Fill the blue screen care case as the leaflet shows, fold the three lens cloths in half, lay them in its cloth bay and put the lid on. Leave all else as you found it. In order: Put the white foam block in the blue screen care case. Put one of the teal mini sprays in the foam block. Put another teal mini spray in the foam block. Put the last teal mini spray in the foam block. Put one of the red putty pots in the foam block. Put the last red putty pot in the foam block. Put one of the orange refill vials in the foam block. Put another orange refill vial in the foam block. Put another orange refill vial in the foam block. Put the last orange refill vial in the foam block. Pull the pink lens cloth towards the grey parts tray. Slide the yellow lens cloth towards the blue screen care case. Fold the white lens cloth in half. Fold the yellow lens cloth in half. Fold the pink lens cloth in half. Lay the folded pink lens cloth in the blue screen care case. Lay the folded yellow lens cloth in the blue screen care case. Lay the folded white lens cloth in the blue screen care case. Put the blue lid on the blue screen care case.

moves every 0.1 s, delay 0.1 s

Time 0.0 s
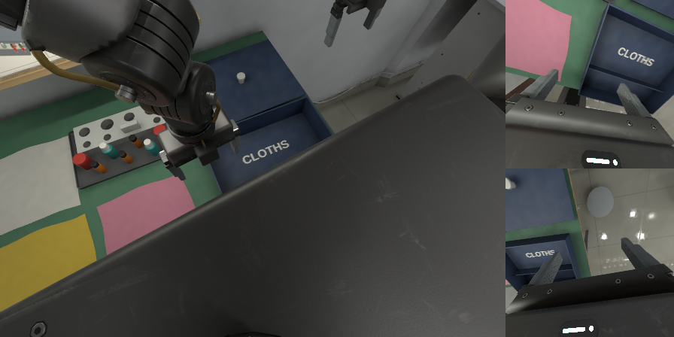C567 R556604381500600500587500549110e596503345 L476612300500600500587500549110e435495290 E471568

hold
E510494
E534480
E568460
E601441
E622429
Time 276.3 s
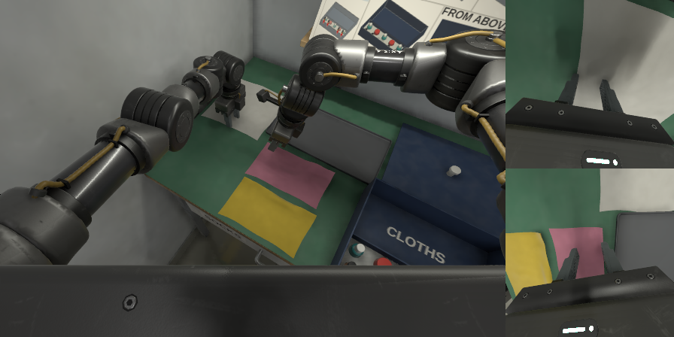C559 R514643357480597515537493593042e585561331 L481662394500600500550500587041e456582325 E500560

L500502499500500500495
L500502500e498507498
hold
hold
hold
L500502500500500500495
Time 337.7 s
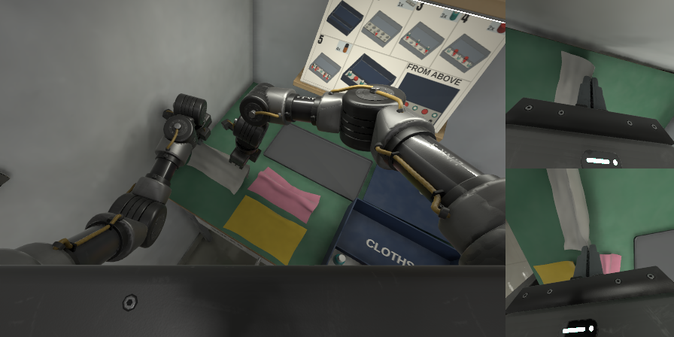C559 R490670358485598514551496586002e552583327 L451670380490597523549485586002e435627292 E500560

R507479512501500500500 L507479512504500498500
R505485508 L505485509503500499500
R503492504501500500500 L503492504
L502496502501500500500
hold
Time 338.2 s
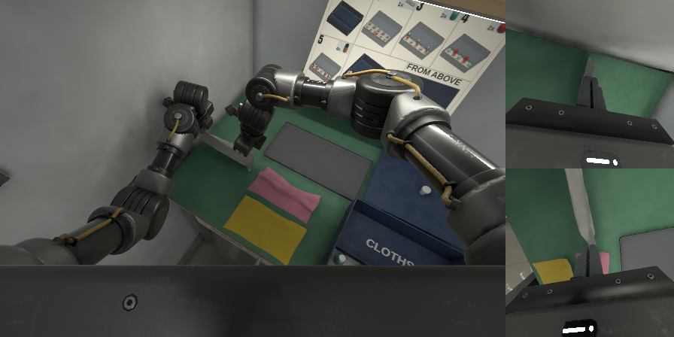C559 R492662362485598515551494586002e557577329 L454662384492596528549479584002e436624296 E500560

R500500500
hold
hold
hold
hold
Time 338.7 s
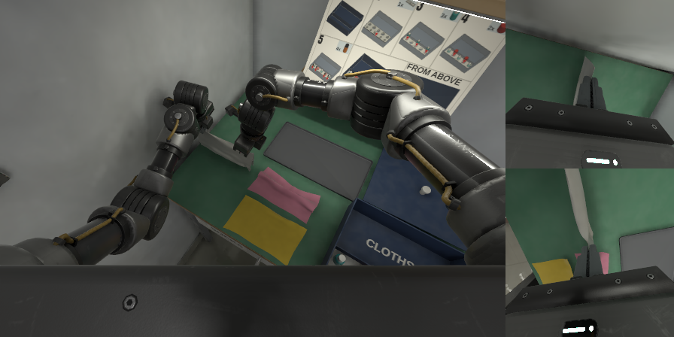C559 R492662362485598516551494586002e557577329 L454662384492596528549479584002e436624296 E500560

hold
hold
hold
hold
hold
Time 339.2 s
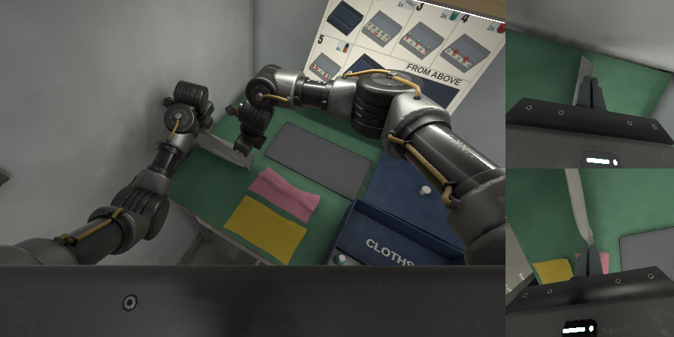C559 R492662362485598516551494586002e557577329 L454662384492596528549479584002e436624296 E500560

hold
hold
hold
hold
hold
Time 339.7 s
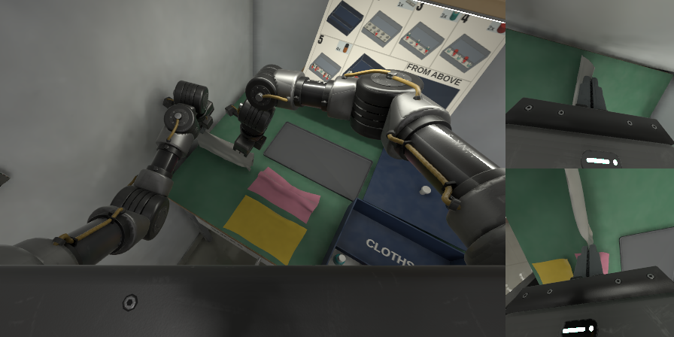C559 R492662362485598516551494586002e557577329 L454662384492596528549479584002e436624296 E500560

hold
hold
hold
R499505499 L499505499
R499510498 L498510497
R496515493 L496515493
